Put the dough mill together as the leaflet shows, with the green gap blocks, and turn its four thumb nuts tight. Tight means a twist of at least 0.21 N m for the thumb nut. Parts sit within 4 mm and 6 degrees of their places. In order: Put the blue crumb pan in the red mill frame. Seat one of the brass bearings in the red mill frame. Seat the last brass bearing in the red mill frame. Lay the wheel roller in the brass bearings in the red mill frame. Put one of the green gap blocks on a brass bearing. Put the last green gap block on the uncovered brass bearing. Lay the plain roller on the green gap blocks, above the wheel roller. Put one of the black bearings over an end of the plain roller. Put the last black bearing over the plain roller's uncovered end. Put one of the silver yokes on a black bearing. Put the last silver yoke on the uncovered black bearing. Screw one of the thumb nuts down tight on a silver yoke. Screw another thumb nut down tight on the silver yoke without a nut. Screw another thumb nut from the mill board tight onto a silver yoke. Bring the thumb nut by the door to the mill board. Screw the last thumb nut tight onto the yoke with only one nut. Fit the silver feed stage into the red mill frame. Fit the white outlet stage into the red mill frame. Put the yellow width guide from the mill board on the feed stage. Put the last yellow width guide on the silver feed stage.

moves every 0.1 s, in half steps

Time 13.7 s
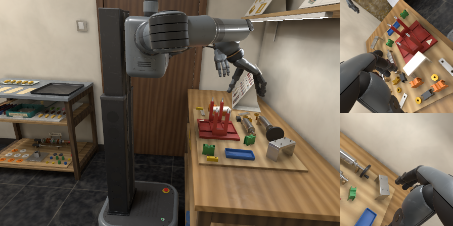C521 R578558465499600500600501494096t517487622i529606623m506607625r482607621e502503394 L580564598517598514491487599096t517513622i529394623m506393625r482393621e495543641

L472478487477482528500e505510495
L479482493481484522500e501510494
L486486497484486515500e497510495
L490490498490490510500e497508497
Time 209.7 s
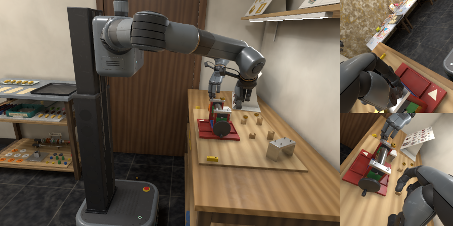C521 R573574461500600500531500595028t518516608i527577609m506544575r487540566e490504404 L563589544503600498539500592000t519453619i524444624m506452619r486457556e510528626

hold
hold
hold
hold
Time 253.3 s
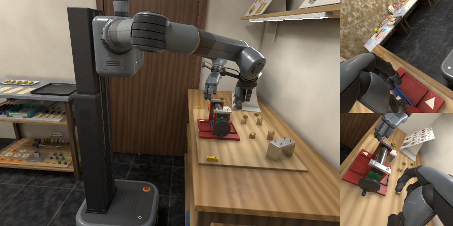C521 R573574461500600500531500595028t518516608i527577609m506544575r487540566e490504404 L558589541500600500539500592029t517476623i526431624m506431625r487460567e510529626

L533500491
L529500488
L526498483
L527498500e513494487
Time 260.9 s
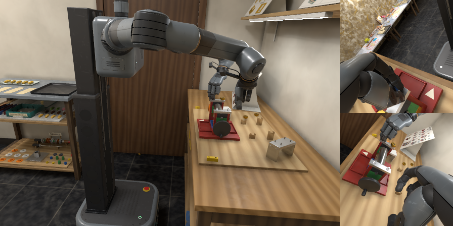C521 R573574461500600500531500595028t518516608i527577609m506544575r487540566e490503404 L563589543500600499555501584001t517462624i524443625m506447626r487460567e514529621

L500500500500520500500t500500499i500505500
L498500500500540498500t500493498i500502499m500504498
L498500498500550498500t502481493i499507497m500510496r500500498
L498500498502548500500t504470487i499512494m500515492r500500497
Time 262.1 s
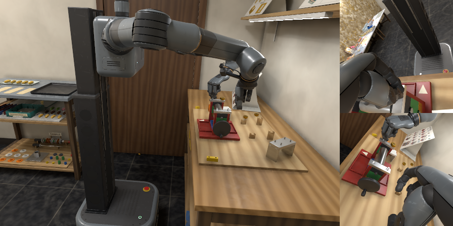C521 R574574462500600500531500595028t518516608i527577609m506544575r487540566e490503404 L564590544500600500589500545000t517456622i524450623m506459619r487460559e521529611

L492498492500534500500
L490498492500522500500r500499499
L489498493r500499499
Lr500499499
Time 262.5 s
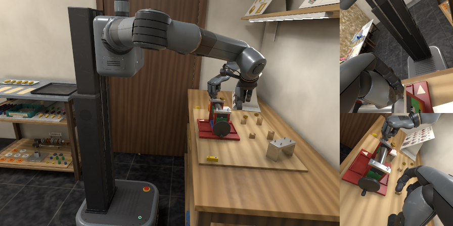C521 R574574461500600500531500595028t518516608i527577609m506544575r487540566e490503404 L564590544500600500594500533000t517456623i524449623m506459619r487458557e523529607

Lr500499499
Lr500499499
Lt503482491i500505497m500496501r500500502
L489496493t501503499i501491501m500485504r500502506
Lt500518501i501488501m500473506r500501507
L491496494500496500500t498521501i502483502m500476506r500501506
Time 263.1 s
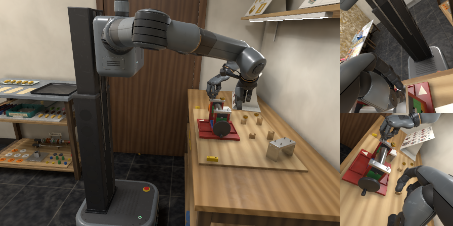C521 R573574461500600500531500595028t518516608i527577609m506544575r487540566e490503404 L563589543500600500594500533007t518466623i525440624m506444622r487459563e523529607

L494502499502464500500t498520501i501487501m500479505r500501505
L502502502500430500500t499508500i501493500m500491501
L501502504498412502500t500501500i500498500m500496500e460500567
L501500504498416502500
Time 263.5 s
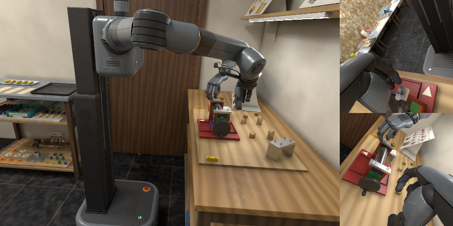C521 R573574461500600500531500595028t518516608i527577609m506544575r487540566e490503404 L563590543500600500567500574031t517478623i526430625m506430624r487460567e518530616

L500498502500446500500t500498500
hold
L500498498498496500500
L500500498
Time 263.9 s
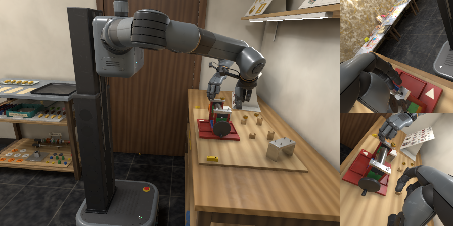C521 R573574461500600500531500595028t518516608i527577609m506544575r487540566e490503404 L563589543500600500554500584029t517476623i526430625m506430624r487460567e514529621

hold
Lt500498500i500503500m500502500
Lt500495500i500505500m500504500
Li500505500m500504500
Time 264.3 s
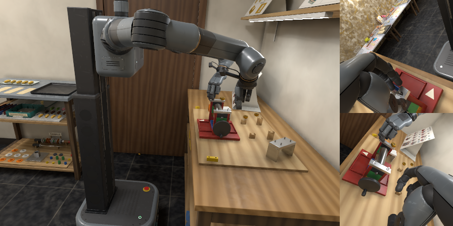C521 R573574461500600500531500595028t518516608i527577609m506544575r487540566e490503404 L563589543500600499555500584023t517473623i525434625m506433624r487460567e514529621

Lt500496500i499505500m500504500
Lt500496500i499505500m500504500
Lt500496500i499505500m500504500
Lt500496500i499506500m500505500
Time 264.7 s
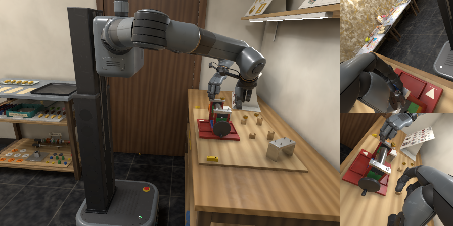C521 R573574461500600500531500595028t518516608i527577609m506544575r487540566e490503404 L563589543500600499555500584013t517469623i525440625m506438624r487460567e514529621

Lt500496500i499506500m500505500
Lt500496500i499506500m500505500
Lt500496500i499506499m500505500
Lt500496500m500505500
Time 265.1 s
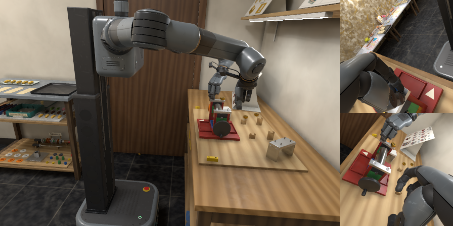C521 R573574461500600500531500595028t518516608i527577609m506544575r487540566e490503404 L563589543500600500555500584002t517464624i524447625m506444625r487460567e514529621

Lt500496500i500503500m500505500
L500500500500504500500t500495500i500501500m500504500
L500500500500522500500t501492497i500504498m500503498r500500499
L500500500500540500500t502484494i499508496m500506496r500500497
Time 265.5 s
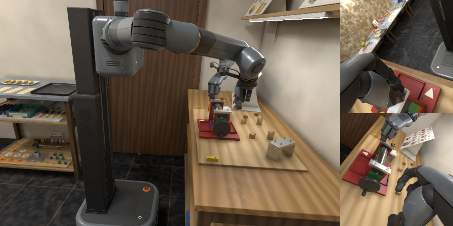C521 R573574461500600500531500595028t518516608i527577609m506544575r487540566e490503404 L563589544500600499563500577000t517461624i524449624m506447625r487460566e515529620

L500500498502550500500t503479490i499511495m500509494
L498500498502548500500t503479491r500500497
L497498497500530500500t503477489i499509496m500510494r500500497
L497498497t503475487i499510495m500511493r500500497
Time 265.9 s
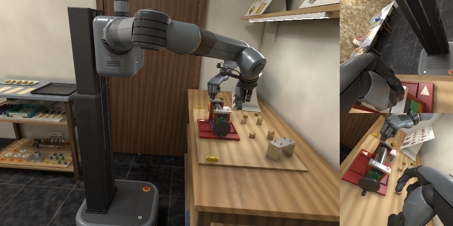C521 R573574461500600500531500595028t518516608i527577609m506544575r487540566e490503404 L563590544500600500582500558000t517459622i524452623m506448623r487460562e520530613

L497498497500502500500t503473486m500512493r500500497
Li499511494r500500497
Li499511495m500507497
L494498492500504500500r500499498
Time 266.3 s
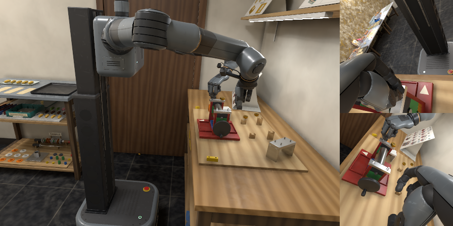C521 R573574461500600500531500595028t518516608i527577609m506544575r487540566e490503404 L564590544500600500582500557000t516457622i524452623m506455619r487460559e520530613

L494498492500518500500
L493498494500532500500t505474487i499513494r500499499e515492477
L493498494500538500500m500505497r500499499
L491498494500534500500t504474487r500499499
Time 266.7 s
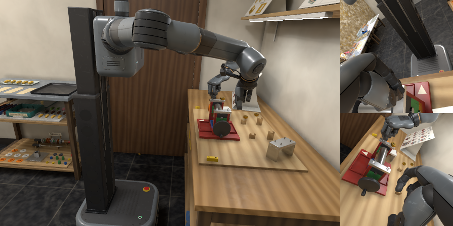C521 R574574461500600500531500595028t518516608i527577609m506544575r487540566e490503404 L564590544500600500593500538000t517457622i524452624m506456619r487459557e523529609

L491498494500520500500r500499499
Lr500499499
Li499514493
Lt505473487m500504498
Lt505475488i499513494m500503498
Lt503487495i500503498m500494502r500501503
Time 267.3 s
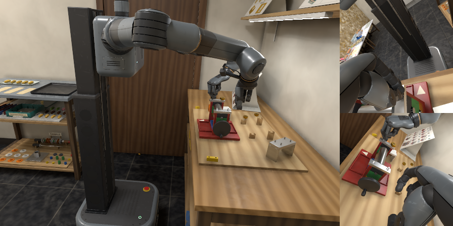C521 R573574461500600500531500595028t518516608i527577609m506544575r487540566e490503404 L564589544500600500595500533000t516458622i524451624m506457619r486457556e523529607

Lt501507500i501488500m500481504r500500506
L491498494t500518502i502483501m500476505r500502509
L491498494500490502500t500520502m500476506r500502507
L496502499500456500500t499516501i501487500m500480504
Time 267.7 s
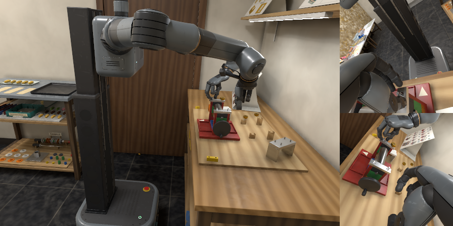C521 R573574461500600500531500595028t518516608i527577609m506544575r487540566e490503404 L563589543500600500592500539023t517474624i525434625m506433624r487460565e523529607

L502500502500426500500t500506500i501494500m500493501r500500502
L501502504500412500500t500501500i500497500m500499500e458498568
L499500504498420500500t500498500
L498498500498454502500
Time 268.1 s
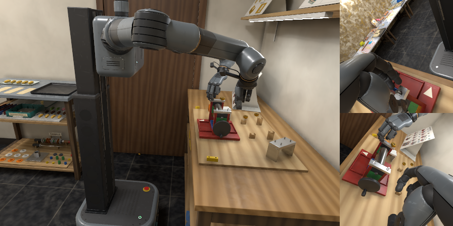C521 R573574461500600500531500595028t518516608i527577609m506544575r487540566e490503404 L563590544500600500557500582030t517477624i526430625m506430624r487460567e516529620

L500498498498484502500t500499500
hold
hold
L500500502
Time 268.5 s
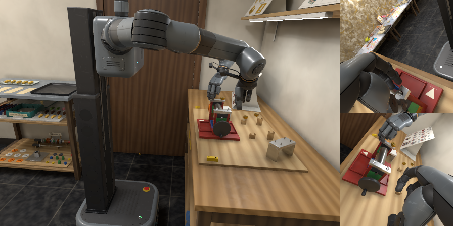C521 R573574461500600500531500595028t518516608i527577609m506544575r487540566e490503404 L563590543499600500554501584029t517476624i526430625m506430624r487460567e514529621

Lt500499500i500502500
Lt500495500i499506500m500505500
hold
Lt500496500i499506500m500505500
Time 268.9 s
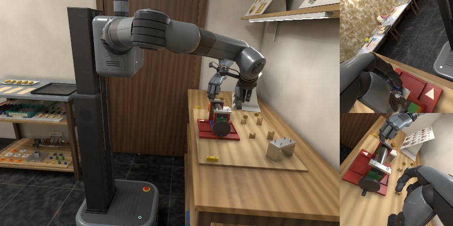C521 R573574461500600500531500595028t518516608i527577609m506544575r487540566e490503404 L563589543500600500555501584020t517472624i525435625m506434624r487460567e514529621

Lt500496500i499506500m500505500
Lt500496500i499506500m500505500
Lt500496500i499506500m500505500
Lt500496500i499506500m500505500
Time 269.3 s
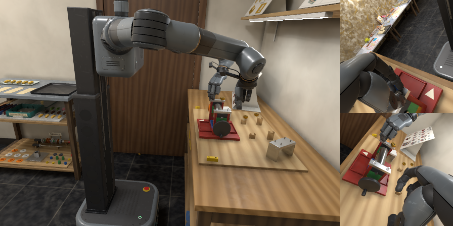C521 R573574461500600500531500595028t518516608i527577609m506544575r487540566e490503404 L563589543500600500555501584010t517468624i524442625m506440624r487460567e514529621

Lt500496500i499507499m500505500
Lt500496500m500505500
Lt500495500m500505500
Lt500495500i500501500m500505500
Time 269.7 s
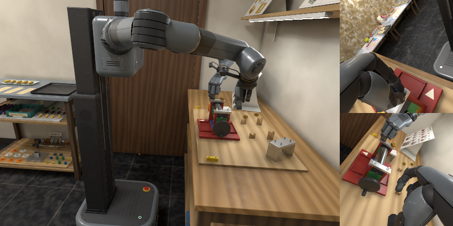C521 R573574461500600500531500595028t518516608i527577609m506544575r487540566e490503404 L563589543499600500555501584000t517463624i524447625m506446625r487460567e514529621

Lt500495500
L500500500500516498500t501492497i500504498m500503498r500500499
L500500500500536498500t502482492i499510496m500508495r500500497
L500500500500548500500t502479490i499512495m500510494
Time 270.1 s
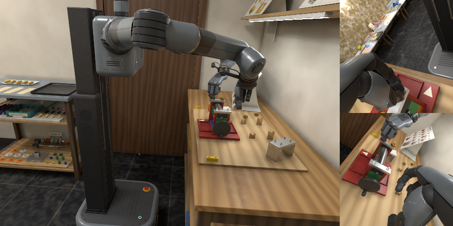C521 R573574461500600500531500595028t518516608i527577609m506544575r487540566e490503404 L563590544500600500568500573000t518459623i524450623m506448624r487459565e516530619

L498500498500550500500t502479491r500500497
L497498495500536500500t503478490i499510496m500509495r500500497
L495496495500516500500t503476488i499511495m500509495r500500497
Lt504474487i499511494m500507495r500500497
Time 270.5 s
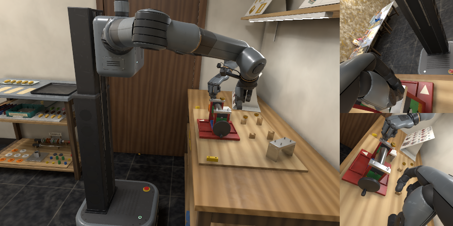C521 R573574461500600500531500595028t518516608i527577609m506544575r487540566e490503404 L564590544500600500582500558000t517457622i524452623m506456620r487459561e520530613

Lr500500497
Lt504473487i499513494m500505498
L494498492500512500500m500505498r500499498
L494498492500528500500r500499498
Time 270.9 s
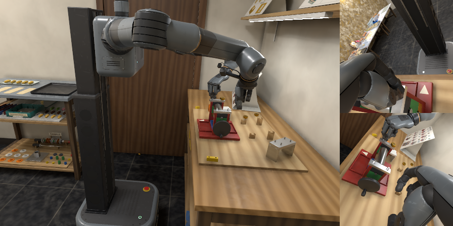C521 R573574461500600500531500595028t518516608i527577609m506544575r487540566e490503404 L564590544501600500585500553000t517457622i524452623m506457620r487459558e520530612

L494498492500536500500t504473486i499514494m500505497e516492475
L492500492500538500500t504472486i499514494m500505497r500499499
L491498494500526502500i499515493
L491498494500512502500m500505497r500499499
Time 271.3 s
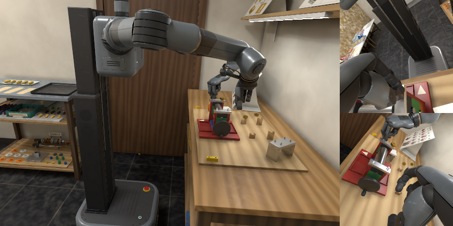C521 R574574461500600500531500595028t518516608i527577609m506544575r487540566e490503404 L564589544500600500594500533000t517457623i524450624m506458619r487458557e523529607

hold
hold
Lt504473486i499515493m500504497
Lt502486493i500505497m500495501r500501503
Lt500507500i501490500m500482504r500500506
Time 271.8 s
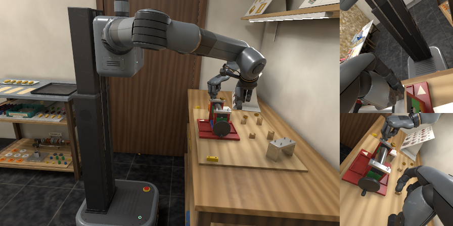C521 R573574461500600500531500595028t518516608i527577609m506544575r487540566e490503404 L564589544500600500595500533000t517458622i524449624m506457619r487458558e523529607

L491498494500496500500t500519501i502481500m500477505r500502509
L493498494500470500500t499520502m500477506r500502507
L496502499502440500500t499515501i501486501m500478505
L500502502500426500500t500505500i500495500m500491501r500500502
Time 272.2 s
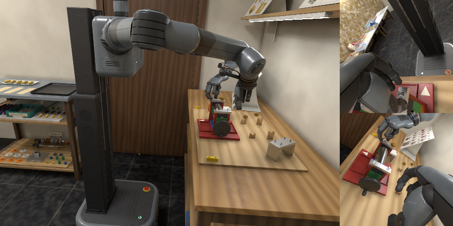C521 R573574461500600500531500595028t518516608i527577609m506544575r487540566e490503404 L563589543500600501582499558030t517477624i526430625m506430625r487460566e521530611

L501500504500424502500i500499500m500497500e462498559
L502500502498424502500t500499500
L500498498498430500500
L499496485500456500500t500499500m500501500
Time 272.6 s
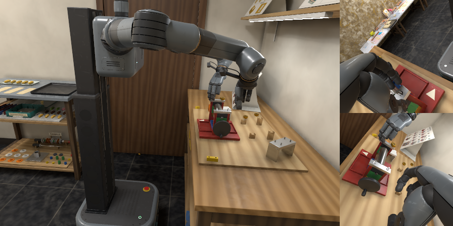C521 R573574461500600500531500595028t518516608i527577609m506544575r487540566e490503404 L563589543500600500542500591030t517477624i526430625m506430625r487459567e513529623

L502496472500482500500
L513498470
L524500483
L527500516
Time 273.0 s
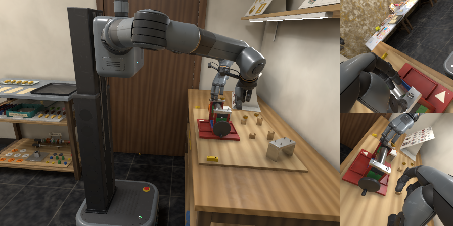C521 R573574461500600500531500595028t518516608i527577609m506544575r487540566e490503404 L566589538500600500539500592029t517476624i526430625m506430625r487459567e515530621

L524500546
L502498546e487488520
L480498526
L469500511
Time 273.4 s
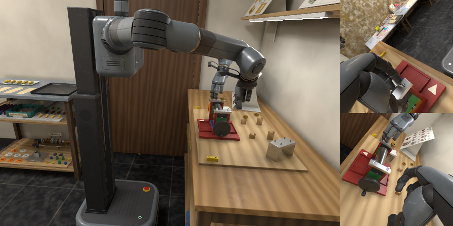C521 R573574461500600500531500595028t518516608i527577609m506544575r487540566e490503404 L566589546500600500539500592031t517476624i526428625m506430625r487459567e512528624

L468502513
L470500514i500502500
L469502509
L471500483
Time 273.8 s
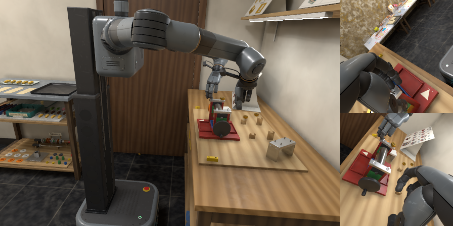C521 R573574461500600500531500595028t518516608i527577609m506544575r487540566e490503404 L560589548500600500539500592029t517476624i526431625m506430625r487459567e508527629

L475500455
L495500458
L519500478
L531500489
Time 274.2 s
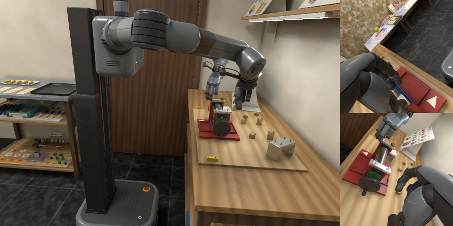C521 R573574461500600500531500595028t518516608i527577609m506544575r487540566e490503404 L560589541500600500539500592029t517476624i526431625m506430625r487459567e510529626

L531500489
L530498486
L527498488
L527498516e508494494
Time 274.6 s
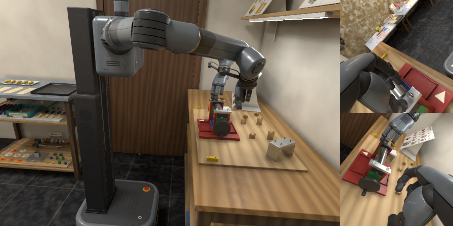C521 R573574461500600500531500595028t518516608i527577609m506544575r487540566e490503404 L566589538500600500539500592029t517476624i526431625m506430625r487459567e515530620

L522500546e495488511
L502500544
L482500527
L470500514
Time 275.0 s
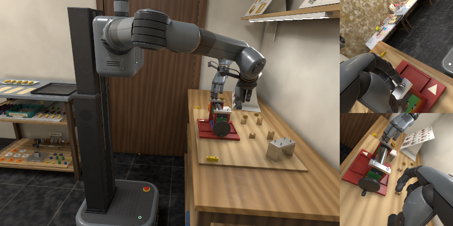C521 R573574461500600500531500595028t518516608i527577609m506544575r487540566e490503404 L566589546500600500539500592031t517476624i526428625m506430625r487459567e513528624

L466500513
L468500513
L469502509
L471500483
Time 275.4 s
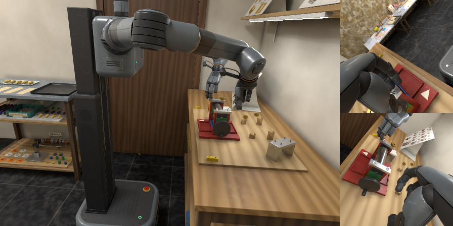C521 R573574461500600500531500595028t518516608i527577609m506544575r487540566e490503404 L559589548500600500539500592029t517476624i526431625m506430625r487459567e508527629

L475500455
L497500458
L521500480
L530502505
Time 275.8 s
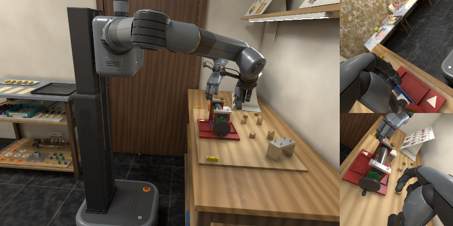C521 R573574461500600500531500595028t518516608i527577609m506544575r487540566e490503404 L560589541500600500539500592029t517476624i526431625m506430625r487459567e510529626

L527502516
L515500514
hold
L500500500
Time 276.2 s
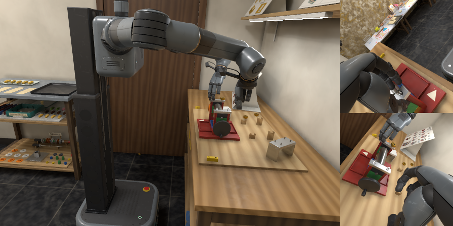C521 R573574461500600500531500595028t518516608i527577609m506544575r487540566e490503404 L563589543500600500539500592029t517476624i526431625m506430625r487459567e511529625

hold
Lt500497500i500504500m500503500
Lt500495500i499506500m500505500
Li499506500m500505500
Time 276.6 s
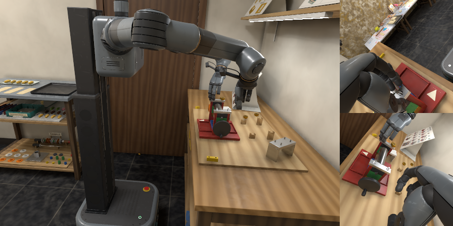C521 R573574461500600500531500595028t518516608i527577609m506544575r487540566e490503404 L563589543500600500539500592022t517473624i525435625m506434625r487459567e511529625

Lt500496500i499506500m500505500
Lt500496500i499506500m500505500
Lt500496500i499506500m500505500
Lt500496500i499507500m500505500
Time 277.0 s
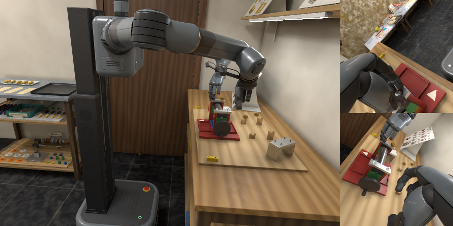C521 R573574461500600500531500595028t518516608i527577609m506544575r487540566e490503404 L563589543500600500539500592011t517468624i524442625m506440625r487459567e511529625

Lt500496500i499507500m500505500
Lt500496500i499506499m500505500
Lt500495500i500503499m500506500
L500500500500504500500t500495500m500505500
